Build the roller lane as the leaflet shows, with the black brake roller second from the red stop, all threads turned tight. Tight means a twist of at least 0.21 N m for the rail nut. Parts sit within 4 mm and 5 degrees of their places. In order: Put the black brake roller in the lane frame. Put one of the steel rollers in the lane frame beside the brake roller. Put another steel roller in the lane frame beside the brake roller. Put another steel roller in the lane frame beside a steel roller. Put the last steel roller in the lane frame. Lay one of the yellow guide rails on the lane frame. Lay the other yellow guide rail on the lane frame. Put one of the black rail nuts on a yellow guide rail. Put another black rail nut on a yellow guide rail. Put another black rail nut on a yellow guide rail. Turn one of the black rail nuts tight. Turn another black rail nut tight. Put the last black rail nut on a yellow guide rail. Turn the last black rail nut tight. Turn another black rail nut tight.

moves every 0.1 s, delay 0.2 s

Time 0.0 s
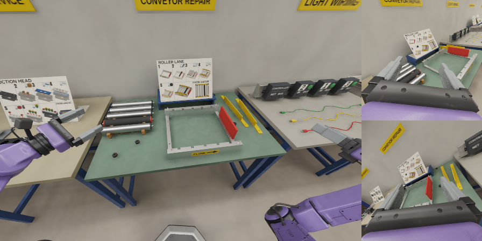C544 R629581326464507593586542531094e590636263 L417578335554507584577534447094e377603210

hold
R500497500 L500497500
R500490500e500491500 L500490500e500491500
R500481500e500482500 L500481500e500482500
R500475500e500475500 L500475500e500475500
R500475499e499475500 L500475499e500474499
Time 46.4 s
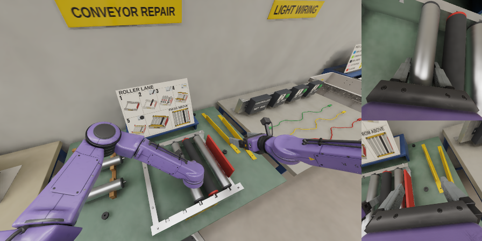C544 R574619344477564573595500530094e615529247 L505662329485581557593491537054e439578309

hold
hold
L500501499500500501510
L500501499500500500505
hold
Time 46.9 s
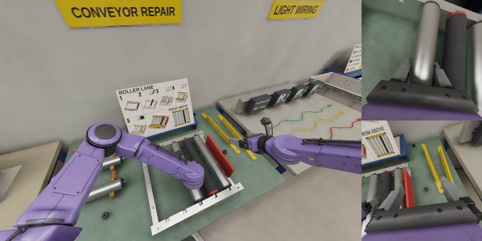C544 R574619344477564573595500530094e615529247 L505662329485581557593491537055e440578309

hold
L499495500
L499485500
L496469500500498501500
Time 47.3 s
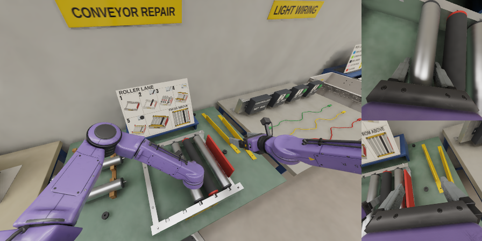C544 R574619344477564573595500530094e615529247 L505662329485581557593491537059e440578310

L489453500501496501500
L472451500501491502500
L449463499502484502500
L431480499502477503500
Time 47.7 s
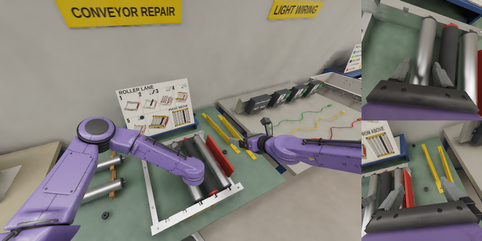C544 R574619344477564573595500530094e615529247 L502650328483580557592491539059e437572309

L421491498502474504500
L419496497502473505500
L419498496502473505500
L419498496501472505500
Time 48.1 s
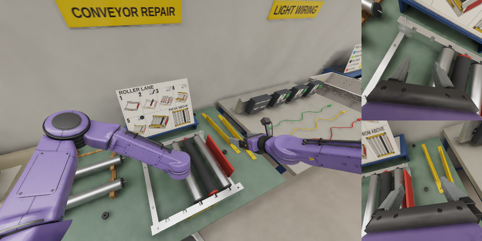C544 R574619344477564573595500530094e615529247 L475642328464578551576493565059e420563305

L419498496501472505500
L419498495501473505500
L420498495501473505500
L420498495500473505500
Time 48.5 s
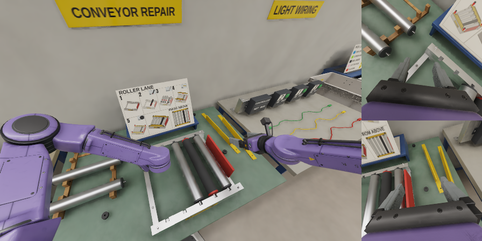C544 R574619344477564573595500530094e615529247 L450642327447575539554495584059e407561300

L421498494500472505500
L421498494499473505500
L421498494499473505500
L421498493499473505500
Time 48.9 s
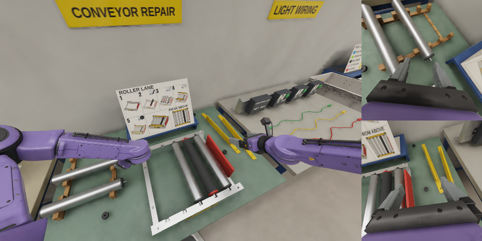C544 R574619344477564573595500530094e615529247 L422641325433572519524497597059e392560289

L422498493498473505500
L423498493498473505500
L425498493498474505500
L434499494498477505500
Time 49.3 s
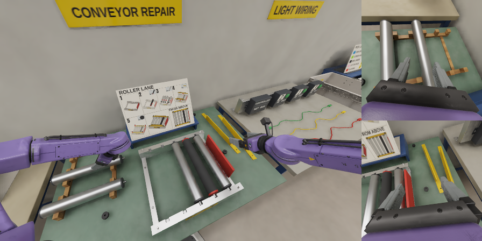C544 R574619344477564573595500530094e615529247 L394640323428569495492499600059e381561277

L449499495498482504500
L467499497499488503500
hold
hold
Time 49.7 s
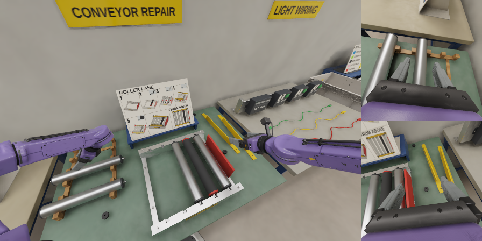C544 R574619344477564573595500530094e615529247 L373640321429565474466501594059e377563271

hold
hold
L499500500
hold
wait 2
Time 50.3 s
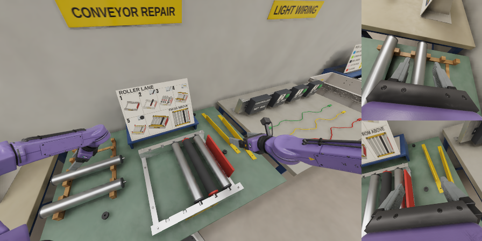C544 R574619344477564573595500530094e615529247 L370640321429564472463500593059e377564271

L501503500501500498500
L501508500502500495500
L502517500504500490500
L502525501506500486500
L502531501506500485500
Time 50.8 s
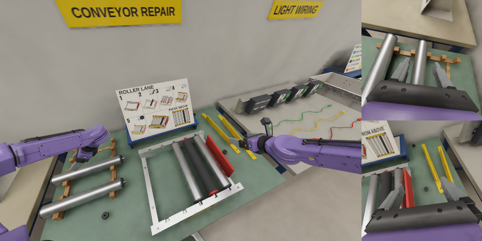C544 R574619344477564573595500530094e615529247 L370641321431567473463500593059e376564270

L502534501505500487500
L501535500503500491500
L501534500502500496500
L501532500
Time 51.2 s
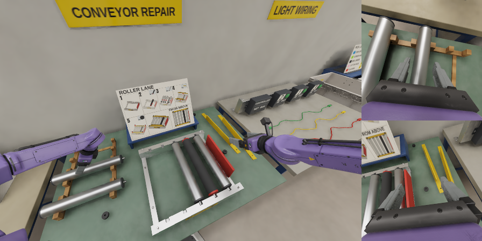C544 R574619344477564573595500530094e615529247 L371652322444579477463500593059e373570265

L501529501
L500523500
L500516500
L500509499
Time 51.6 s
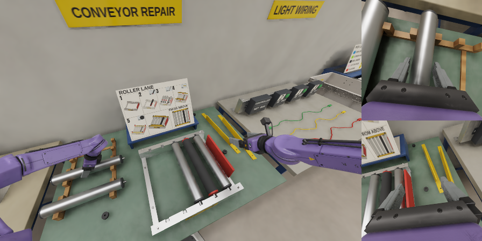C544 R574619344477564573595500530094e615529247 L371664322445581478463500593059e374573268

hold
hold
L500500500
L500500500500500500474
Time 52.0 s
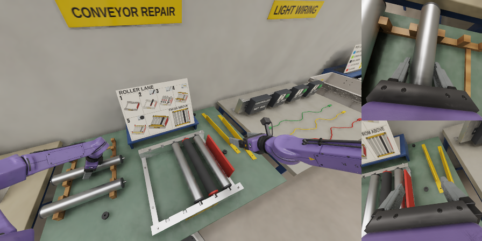C544 R574619344477564573595500530094e615529247 L371667322445581478463500593059e375575270

hold
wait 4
L500492500
L500481500
L502462501
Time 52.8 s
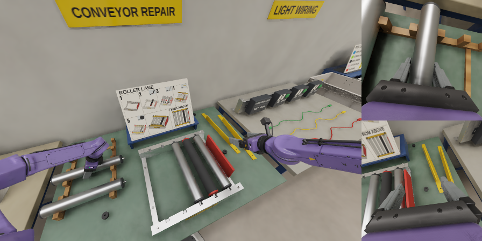C544 R574619344477564573595500530094e615529247 L371667322445581478463500593054e375575270

L506449500500502500500
L520447500501507500500
L535455500501513500500
L547471501500518500500
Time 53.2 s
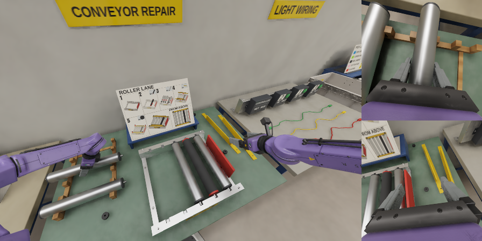C544 R574619344477564573595500530094e615528247 L372657321445581479464500593054e373572265

L553485501500520500500
L555495500500522500500
L556497499501522499500
L557498496501522499500
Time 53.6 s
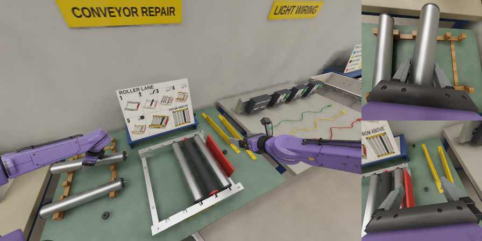C544 R574619344477564573595500530094e615529247 L386646322442581490483499598054e373568264

L557497494501522499500
L557498491500522499500
L557498489500523499500
L558498487500522499500
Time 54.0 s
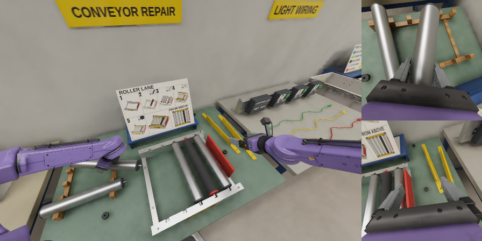C544 R574619344477564573595500530094e615528247 L405646321442581507509499600054e377565271

L557498485501522498500
L558498485500522498500
L558498486500523498500
L558499490500523499500
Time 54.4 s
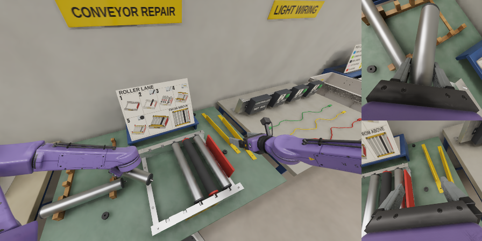C544 R574619344477564573595500530094e615528247 L425645316446581522536498593054e384562281

L559499494500523499500
L559498499500522499500
L560498503500522498500
L560498508500522498500
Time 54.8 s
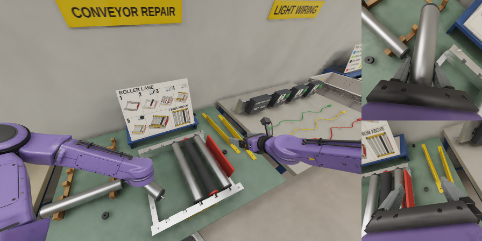C544 R574619344477564573595500530094e615528247 L445646313455581536560498580054e396561293

L561498512500523498500
L561499514500523498500
L559500515500522498500
L551507512500519499500
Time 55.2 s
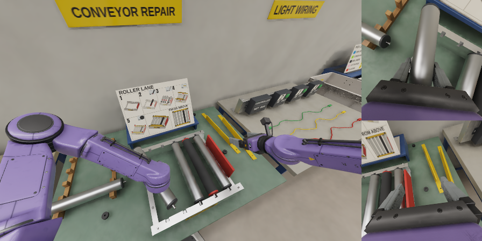C544 R574619344477564573595500530094e615528247 L466646315467582547579497561054e411561302

L541513510500515499500
L526516505500509499500
L512514502
L504508500
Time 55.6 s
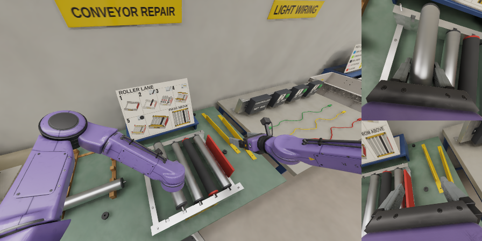C544 R574619344477564573595500530094e615528247 L484648320479582553591497540054e423564306

hold
hold
hold
hold
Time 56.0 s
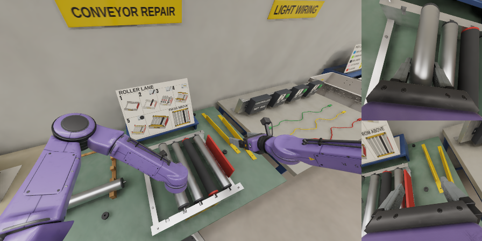C544 R574619344477564573595500530094e615529247 L487653321482582554593496537054e425567307

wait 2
L500500499
L500503499
L500507499
L500510499
L500512500499501499500
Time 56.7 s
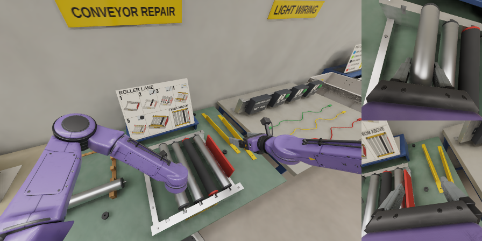C544 R574619344477564573595500530094e615529247 L487653321482582554593496537054e425567307

L500512500
L499511500500500500500
L499509500502500501500
L500507499502500501500
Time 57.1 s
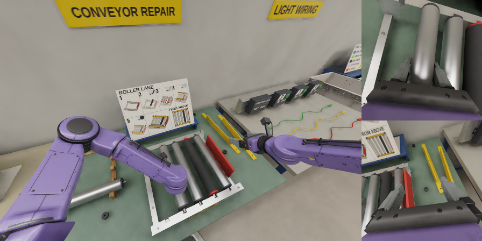C544 R574619344477564573595500530094e615529247 L487658321483583554593496537054e426570308

L501504499
L500501499501500500500
L500499499
hold
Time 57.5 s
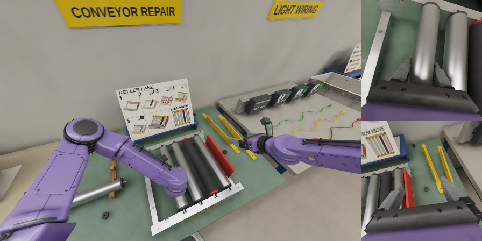C544 R574619344477564573595500530094e615529247 L487662322482581556593496537054e428572308

hold
L500498499
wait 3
L500500500500500500510
L500500500500500500505
hold
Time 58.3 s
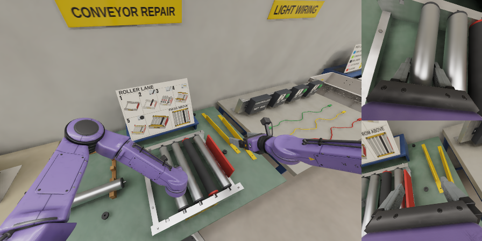C544 R574619344477564573595500530094e615529247 L487662322482581556593495537054e428572308

hold
L500496500
L500487499
L496473500500499500500
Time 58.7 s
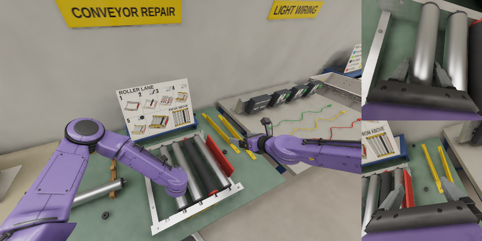C544 R574619344477564573595500530094e615529247 L487662322482581556593495537059e428572309

L488456500500495501500
L472450502501489501500
L450461503502481503500
L431478503503473504500
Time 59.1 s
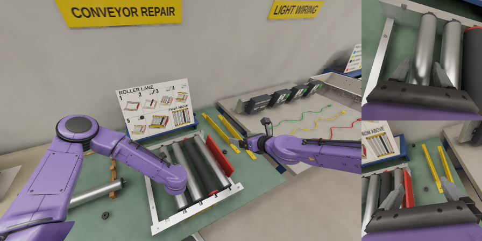C544 R574619344477564573595500530094e615529247 L485653322481581556592496538059e425567307

L420490502503469504500
L416495499503467504500
L416497493503466505500
L417497488503465506500
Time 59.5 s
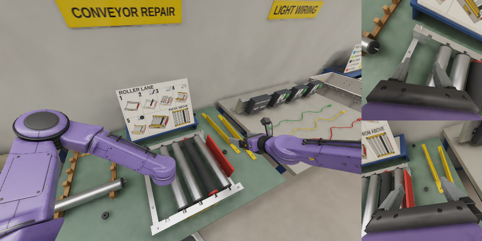C544 R574619344477564573595500530094e615529247 L465643323463578550578497562059e411559302

L418497481502465506500
L419497476501465506500
L422498469500465506500
L424498463500465507500
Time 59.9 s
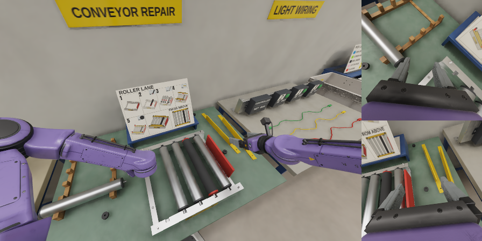C544 R574619344477564573595500530094e615529247 L435641320442574533547497588059e395558291

L427497458499466507500
L431497454499466507500
L435497452499467506500
L443498454499470506500e476508448
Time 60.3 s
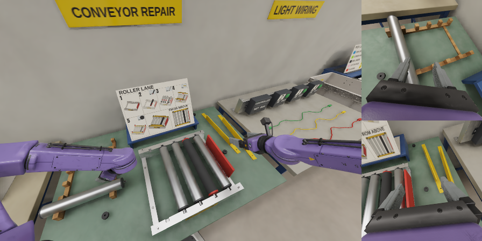C544 R574619344477564573595500530094e615529247 L408640308429570505506499600059e381559276

L456499463498477505500e485503461
L470499474498484504500e493497476
L484499486
L493499493
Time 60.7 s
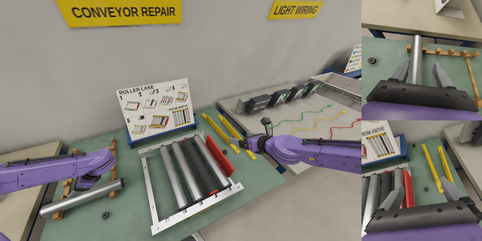C544 R574619344477564573595500530094e615529247 L387640292428566478471499596059e372562257

hold
hold
L499500500500499500500
hold
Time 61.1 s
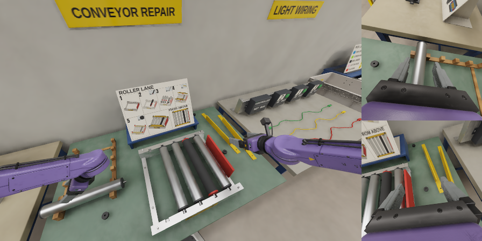C544 R574619344477564573595500530094e615529247 L383640289429564472464500593059e370561254

L500500500
hold
hold
L500504500501500498500
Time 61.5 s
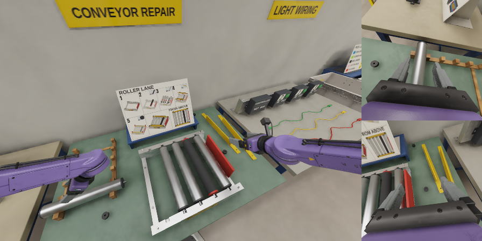C544 R574619344477564573595500530094e615529247 L383640289429564472463500593059e371561254

L500509500502500495500e497503491
L501517501504500490500e497501487
L503524501506500486500e502485492
L504531501506500485500e504483498
L504534501505499487500e503489503
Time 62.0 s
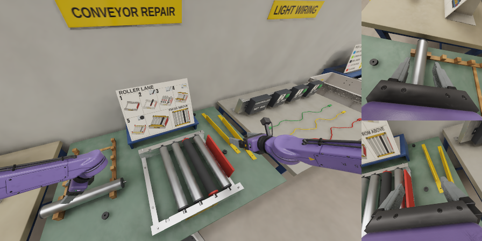C544 R574619344477564573595500530094e615529247 L383642289433569473463500593059e370562251

L504535501503499491500e500503506
L502534501e498513509
L501532500e496522507
L500530500e496526505
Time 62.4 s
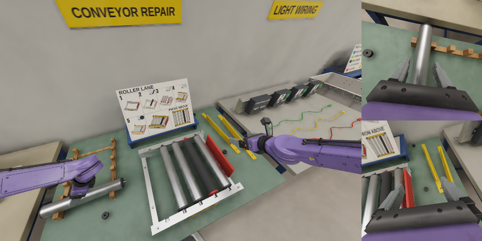C544 R574619344477564573595500530094e615529247 L384654289444580477463500593059e371559252

L500524500e496524501
L500516500e497517499
L501508500
L501504500
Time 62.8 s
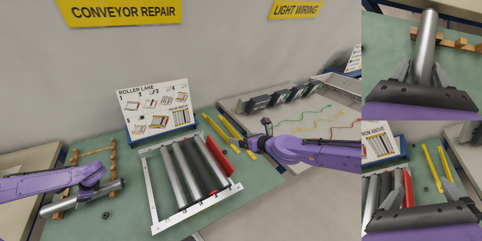C544 R574619344477564573595500530094e615529247 L384665289445581477462501593059e370567254

hold
hold
hold
L500500500501500500474
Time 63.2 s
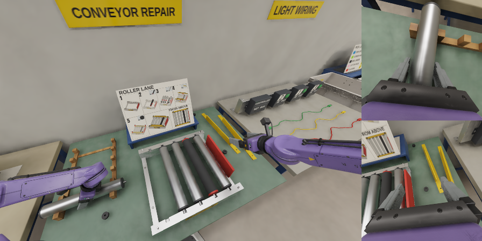C544 R574619344477564573595500530094e615529247 L384667289445581478463500593059e369570254

hold
hold
hold
hold
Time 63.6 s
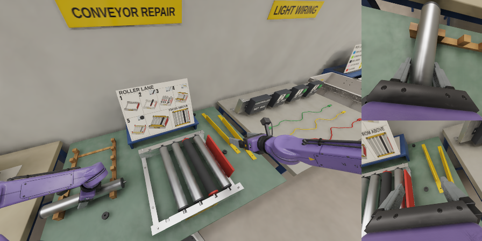C544 R574619344477564573595500530094e615529247 L384667289445581478463500593054e369570254

hold
L500491500
L500479500
L501460502500501500500e509456501
L503444502e517435501
L511439508500506500500e527428506
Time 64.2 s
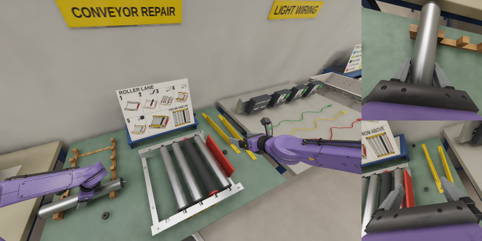C544 R574619344477564573595500530094e616529247 L385664289446581479463500593054e371563253

L520444515500511500500e529440508
L529462523499517500500e522464516
L534479528499521500500e516486523
L537491530500523500500e514497529
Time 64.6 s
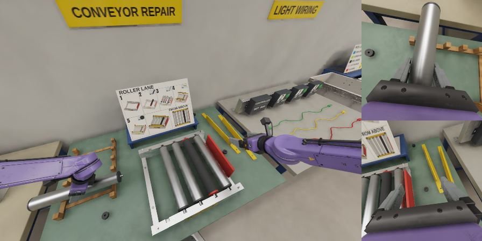C544 R574619344477564573595500530094e615529247 L387646292444581482469499595054e377545255

L539496530500523499500e515499531
L540498529500523499500
L542498526500523499500
L543498523500523499500
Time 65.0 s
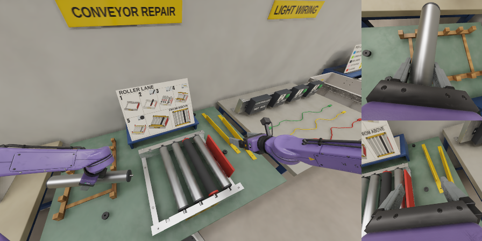C544 R574619344477564573595500530094e615528247 L400641302441581497495500600054e383541264

L544498521500523499500
L544499518500524498500
L544499515500524498500
L545499512500524499500
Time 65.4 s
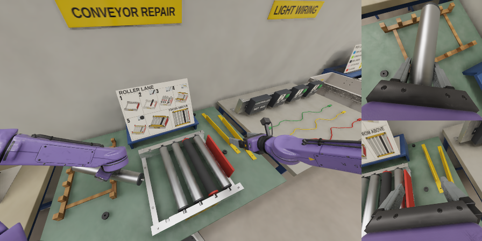C544 R574619344477564573595500530094e615529247 L414641310443581513523501597054e390540275

L546498510500523499500
L548498507500523499500
L549498505500523499500
L549498502500524499500
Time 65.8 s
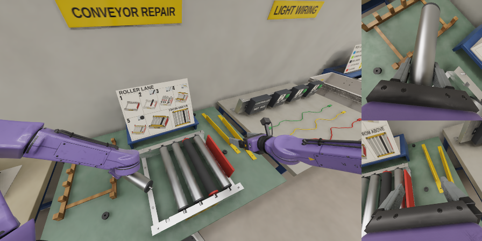C544 R574619344477564573595500530094e615529247 L429641315449581529550501587054e398539283

L549498499500524499500e528497515
L550499496499523499500e529497514
L551499494499523499500e530498513
L551503492499523499500e531501514
